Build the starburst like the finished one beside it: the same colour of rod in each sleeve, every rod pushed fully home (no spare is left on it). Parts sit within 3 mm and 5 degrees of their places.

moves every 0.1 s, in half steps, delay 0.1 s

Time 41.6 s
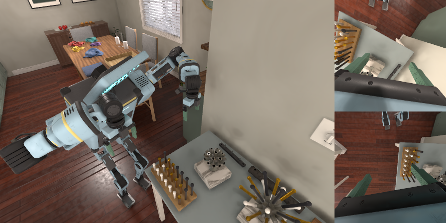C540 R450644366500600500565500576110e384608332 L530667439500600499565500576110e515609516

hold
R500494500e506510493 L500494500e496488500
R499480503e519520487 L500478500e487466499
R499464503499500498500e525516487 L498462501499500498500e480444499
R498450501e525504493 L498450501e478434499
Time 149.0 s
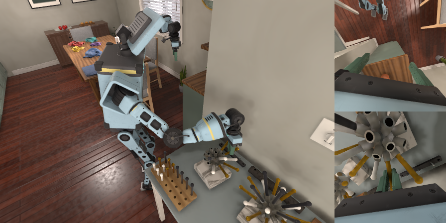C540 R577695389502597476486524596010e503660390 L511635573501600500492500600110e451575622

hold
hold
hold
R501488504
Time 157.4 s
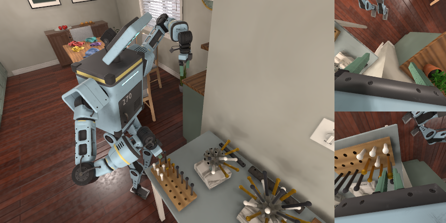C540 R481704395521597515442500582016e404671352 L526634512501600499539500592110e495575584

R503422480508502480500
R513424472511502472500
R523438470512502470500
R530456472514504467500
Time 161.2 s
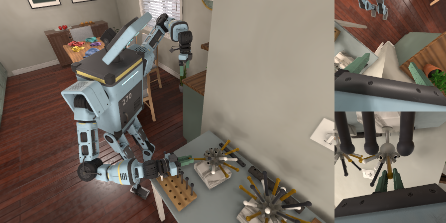C540 R526690379595510530468523592016e398689368 L526634512501600499539500592110e495575584

hold
R500500500
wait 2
R509504501
R517506505
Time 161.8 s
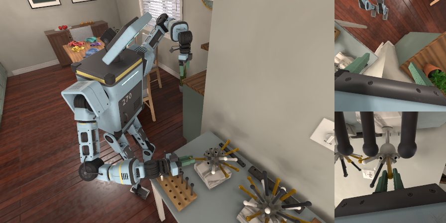C540 R527690379595510530468523592016e398689369 L526634512501600499539500592110e495575584

R519506506
R517506505
R511504502
hold
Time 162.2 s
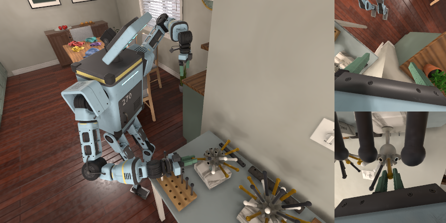C540 R530691380595510530468523592016e401690370 L525634512501600499539500592110e495575584

R511506502
hold
hold
R510506505500500500511
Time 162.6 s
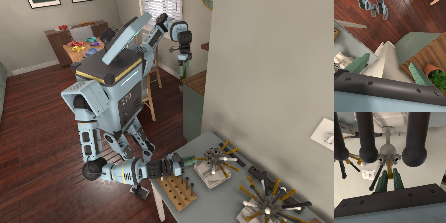C540 R530691379595510530468523592016e402690370 L525634512501600499539500592110e495575584

hold
hold
hold
R495498498
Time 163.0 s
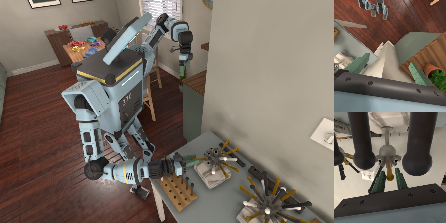C540 R532692380595510531468523592027e403691371 L526635512501600499539500592110e495575584

R480498492
R461496487499500503500
R443496485500498506500
R432496482500498511500e434466460
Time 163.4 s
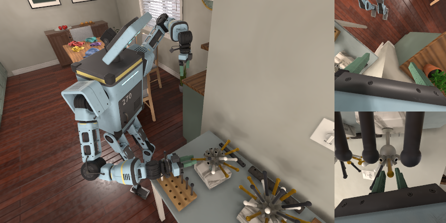C540 R527691379595510531468523592027e399690369 L526635512501600499539500592110e495575584

R428502490497496520500
R431508498496496529500
R437512502495496534500
R440518505496498536500
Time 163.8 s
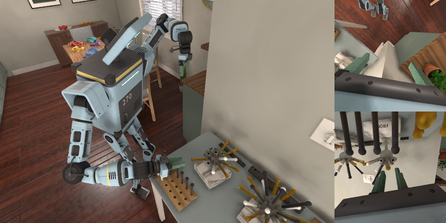C540 R512691376591525532463520591027e385679358 L525634512501600499539500592110e495575584

R442520504495498538500
R446524505494500536500
R450528508494502536500
R451530512494504536500
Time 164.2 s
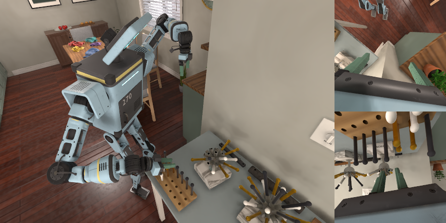C540 R499696377581550531458513590027e378667351 L526634512501600499539500592110e495575584

R456530514494506536500
R458534518494506536500
R461536521495508534500
R466538523495508532500
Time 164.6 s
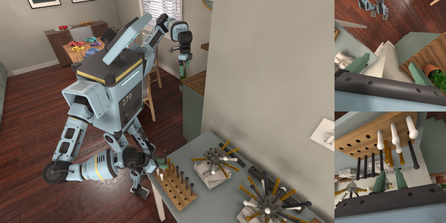C540 R489702380565572525459506591027e378664350 L526634512501600499539500592110e495575584

R477534523495508527500
R485530523496506523500
R493524515497504516500
R499518509499502509500
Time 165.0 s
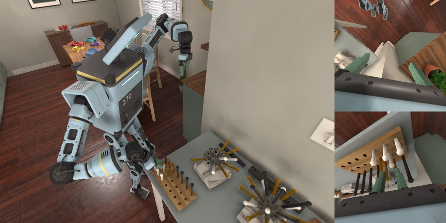C540 R483710385550584518464501593027e382669351 L526634512501600499539500592110e495575584

R501510504
R502502499501500502500
hold
R500500500
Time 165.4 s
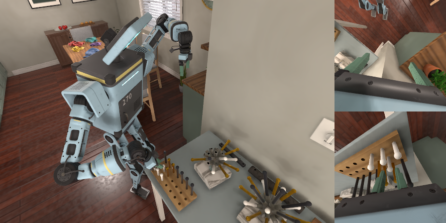C540 R483712386547587517465500594027e384671352 L526634512501600499539500592110e495575584

hold
hold
R508512504498500501500
R517524505
R519530506
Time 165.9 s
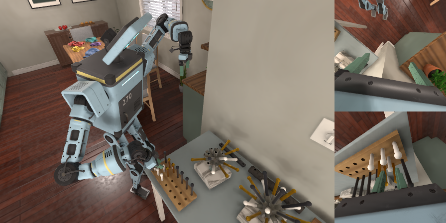C540 R484714386546587517465500594027e386673353 L526634512501600499539500592110e495575584

R517530506
R513522506
R508514504
R504506500
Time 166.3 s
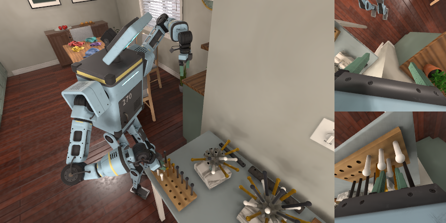C540 R487719387546587517465500594027e388676356 L526634512501600499539500592110e495575584

hold
hold
R500500500501500502473
hold
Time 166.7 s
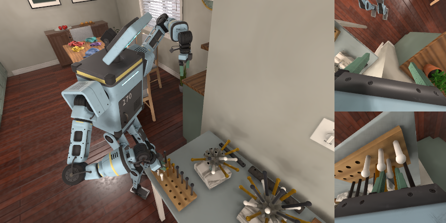C540 R488720387546587517465500594027e389677356 L526634512501600499539500592110e495575584

hold
hold
hold
hold
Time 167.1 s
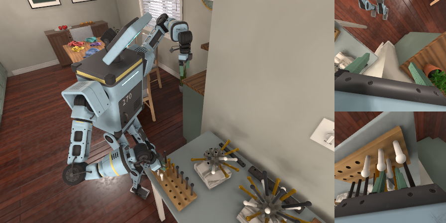C540 R488720387546587517465500594017e389677356 L526634512501600499539500592110e495575584

hold
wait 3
R500484500
R500466500
R500454500498498501500
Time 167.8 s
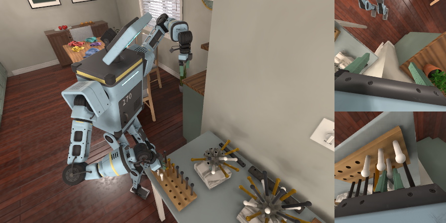C540 R487719388546587517465500594016e389676356 L526635512501600499539500592110e495575584

R501450502498496501500
R501440502494492502500
R501426504491488503500
R512416510487484505500
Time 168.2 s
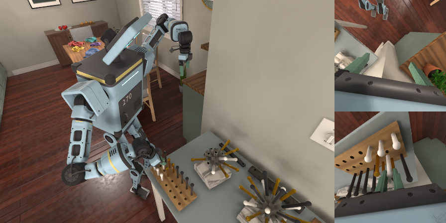C540 R488708388544588516462502593016e392673353 L526634512501600499539500592110e495575584

R527414516484480504500
R548422521483480500500
R565432527482482496500
R579448530479488491500
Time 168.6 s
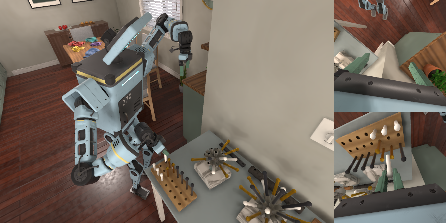C540 R493690391541590512450511586016e408669351 L526634512501600499539500592110e495575584

R590460531480492486500
R595470531482494485500
R596476531481496483500
R598480528482500481500
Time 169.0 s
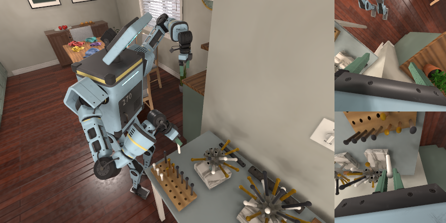C540 R512680397548588502445528579016e431668357 L526634512501600499539500592110e495575584

R599482525482502481500
R600482523484504480500
R594484519484506478500
R581488511484506480500
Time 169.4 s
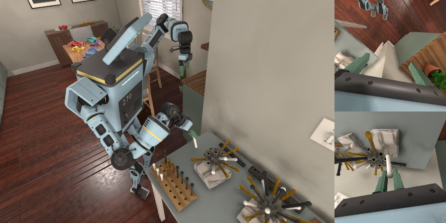C540 R537676404560579489452547574016e450664369 L526634512501600499539500592110e495575584

R562492505487504483500
R540498498491504488500
R519504495495504493500
R507504495499502496500
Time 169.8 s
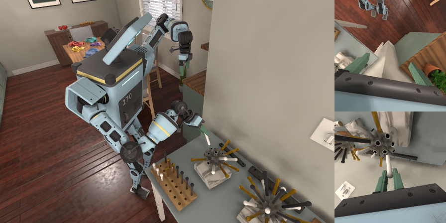C540 R549674404567571480460558571016e454663373 L526634512501600499539500592110e495575584

hold
hold
hold
hold
R501506491
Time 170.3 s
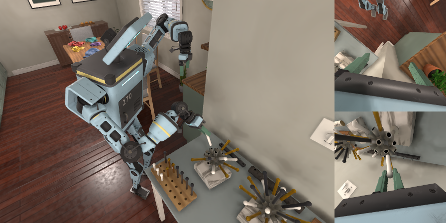C540 R549675404568570479461559571016e454664373 L526634512501600499539500592110e495575584

R500512483500502500500
R501514485
R504512492
R504512494
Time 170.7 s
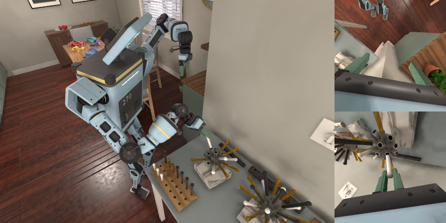C540 R549677402568570479462559571016e453664372 L526634512501600499539500592110e495575584

R504512494
R504510492
R504510492
hold
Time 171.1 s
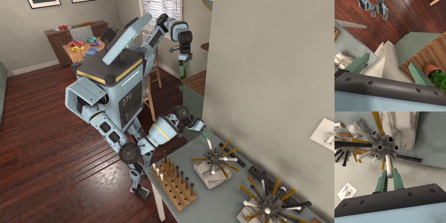C540 R550679400568570479462559571016e452665372 L526634512501600499539500592110e495575584

hold
hold
hold
R502508495
R505516490
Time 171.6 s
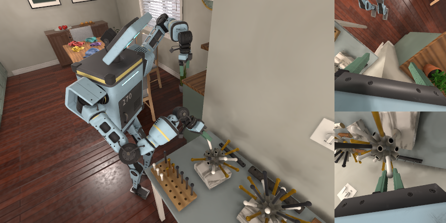C540 R550680400568570479462559571016e452665372 L526634512501600499539500592110e495575584

R505518490
R505514492
R504510494
R502508495
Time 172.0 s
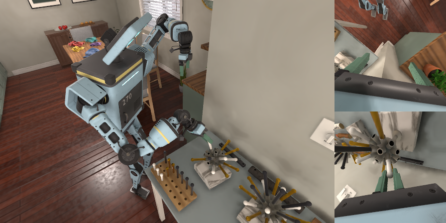C540 R551683398568570479462559571016e451666372 L526634512501600499539500592110e495575584

hold
hold
R502508495499500503511
hold
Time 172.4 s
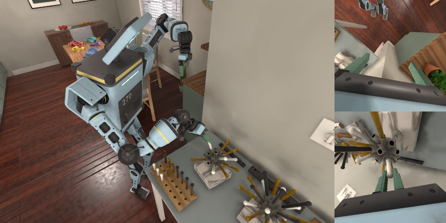C540 R551683398568570479462559571017e451666372 L525635512501600499539500592110e495575584

R503504497500500500500
R500498500
R491492503
R479478506
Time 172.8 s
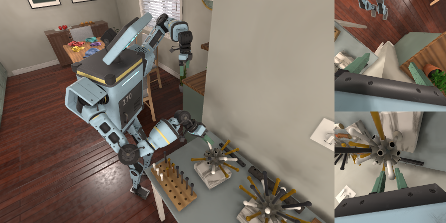C540 R551683397568570479461559571027e451666372 L526634512501600499539500592110e495575584

R465470509501500502500
R454466508501498504500
R445478501505496509500
R439502486508494516500
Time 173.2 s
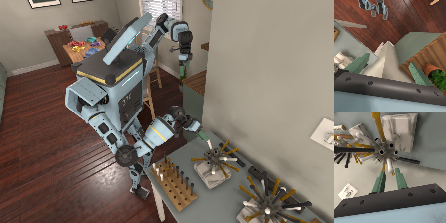C540 R541677399566573481459556571027e447665368 L526634512501600499539500592110e495575584

R429524475512492521500
R417534466516490526500
R411540460515488529500
R408540459515486529500
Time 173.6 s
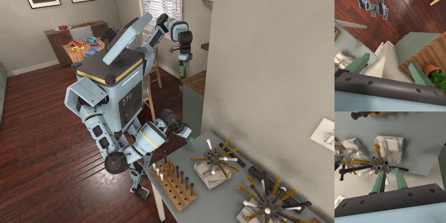C540 R526682393554583491446543573027e439666361 L526635512501600499539500592110e495575584

R408542459517486530500
R410542458517486528500
R411548460517486528500
R416552463516486526500
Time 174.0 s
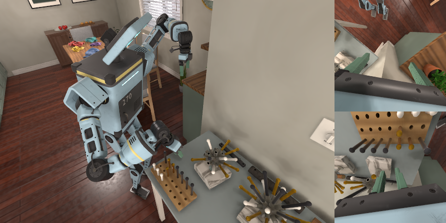C540 R506691384536593507432521570027e422666352 L526634512501600499539500592110e495575584

R429552469513488523500
R445548478509490518500
R465540485507492512500
R483530494505496509500
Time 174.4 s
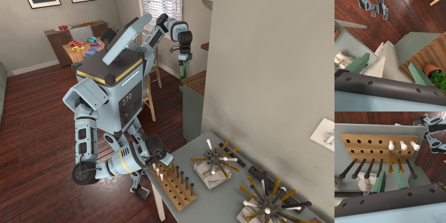C540 R492702378520596518424504565027e410664348 L526634512501600499539500592110e495575584

R493518498502498506500
hold
hold
hold
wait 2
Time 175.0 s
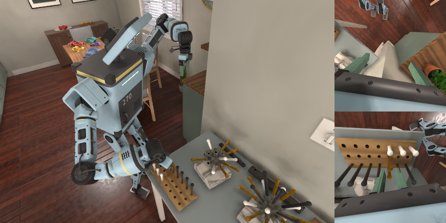C540 R490705377516597520423500564027e408665348 L526634512501600499539500592110e495575584

R503516503
R507530506498500501500
R507536506
R507534506
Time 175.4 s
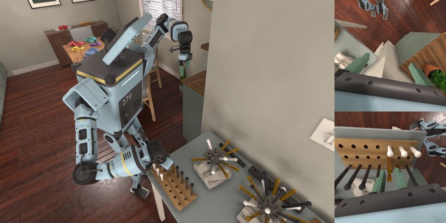C540 R491709378516597519423500564027e409666349 L526635512501600499539500592110e495575584

R504528505
R503518503
R501508502
hold
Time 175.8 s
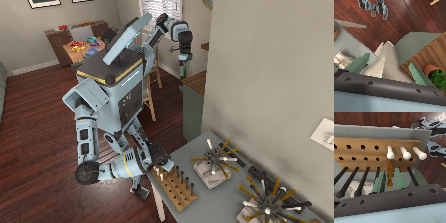C540 R492715379516597519423500564027e409669351 L526634512501600499539500592110e495575584

hold
R500500500500502500473
hold
hold
hold
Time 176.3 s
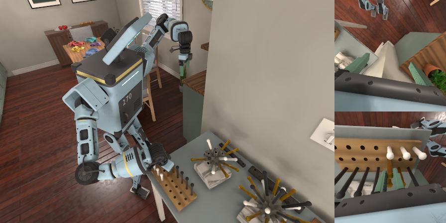C540 R492715379516597519423500564016e409669351 L526634512501600499539500592110e495575584

hold
hold
R500482500
R500464500
R500456500501500497500
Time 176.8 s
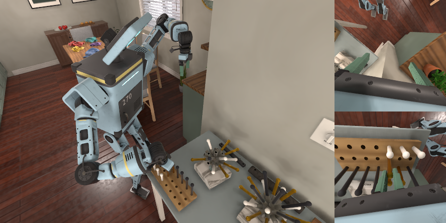C540 R492712379516597519424500564016e409668351 L526634512501600499539500592110e495575584

R499458498502500495500
R496456489505502485500
R491454480510504475500
R485452471514504469500
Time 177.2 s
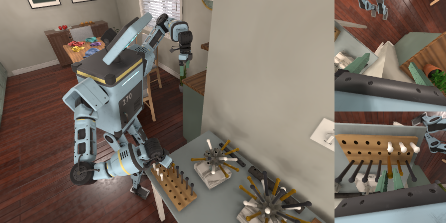C540 R492703378524595521424505565016e407665348 L526635512501600499539500592110e495575584

R485452465515502467500
R489456464515502467500
R493460464515502467500
R500464464517502466500
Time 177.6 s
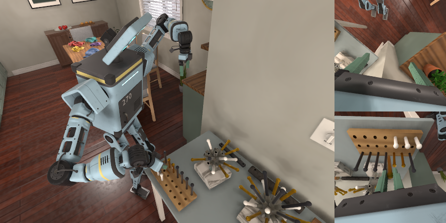C540 R489692371547583531428515568016e390657344 L526634512501600499539500592110e495575584

R504466464518500468500e452464496
R513470465521498469500
R520476467521498471500
R527482469524498472500
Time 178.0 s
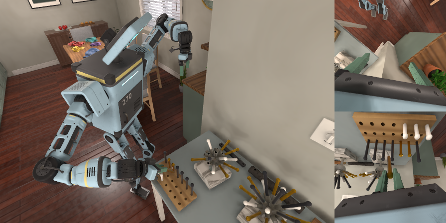C540 R490685363564564542432522570016e379651343 L525634512501600499539500592110e495575584

R536484470526496471500
R546490475527494475500
R556496479528494479500
R572502486530494483500
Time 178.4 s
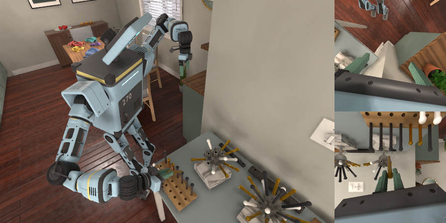C540 R499682357573541555434521572016e384663348 L525634512501600499539500592110e495575584

R583508493533494486500
R590512501533496490500
R593516509531496493500
R580516515525496497500
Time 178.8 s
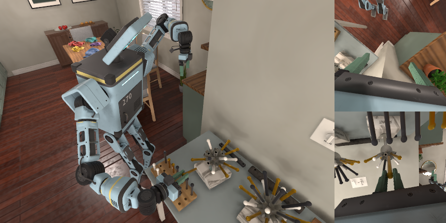C540 R517684356573518566432509573016e406675355 L526634512501600499539500592110e495575584

R563516520517498500500
R540512517511500502500
R522508513
R509504507502500499500
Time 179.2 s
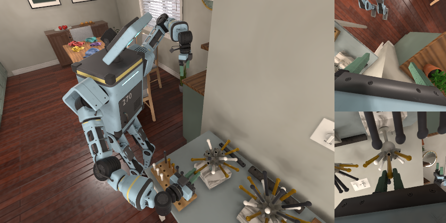C540 R529687360572510569431500572016e423677361 L526634512501600499539500592110e495575584

R503502501502500499500
hold
hold
hold
R502500506498502501500
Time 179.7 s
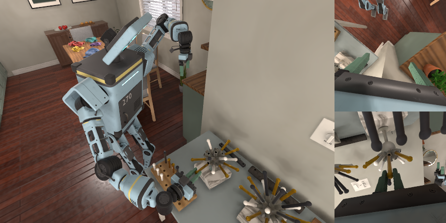C540 R530688360572509569431500572016e425677362 L526634512501600499539500592110e495575584

R505500513498504501500
R507502512
R508504510
R510506509e504496500
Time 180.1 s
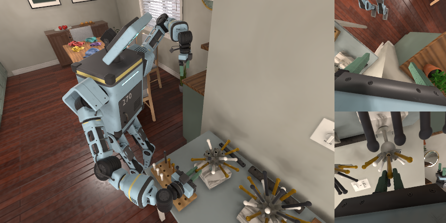C540 R531688362573510567432500574016e424678363 L526634512501600499539500592110e495575584

R510506509
R509504507
R507504508
R506502504
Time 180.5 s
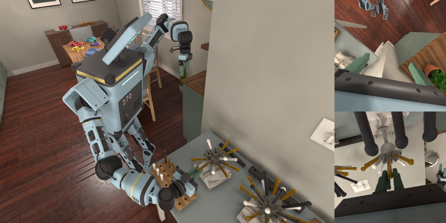C540 R533689364573510567432500574016e425678363 L526634512501600499539500592110e495575584

R503500501
hold
hold
R507502506
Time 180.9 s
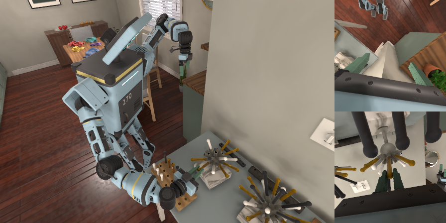C540 R534689365573510567432500574016e426678363 L526634512501600499539500592110e495575584

R513506512
R514508514
R510506511
R507504508
